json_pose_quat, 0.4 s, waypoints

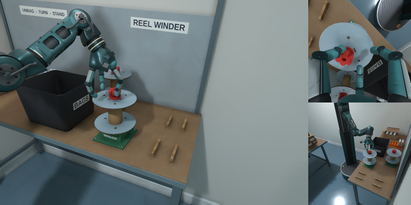R 514 179 222, 1 0 -100, -82 57 0, 68, tips 0 -48 153, 34 20 152, -34 20 152. Base. Camera 390 -454 514, 42 78 -46, 90 -44 8
{"arm": {"position": [0.514, 0.179, 0.222], "rotation": [0.004, -0.462, 0.887, 0.001], "gripper": 0.068, "thumb": [0.000, -0.048, 0.153], "index": [0.034, 0.020, 0.152], "middle": [-0.034, 0.020, 0.152]}, "base": [0.000, 0.000, 0.000]}

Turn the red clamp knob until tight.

{"arm": {"position": [0.504, 0.207, 0.221], "rotation": [0.001, -0.462, 0.887, 0.000], "gripper": 0.062, "thumb": [0.000, -0.038, 0.152]}}
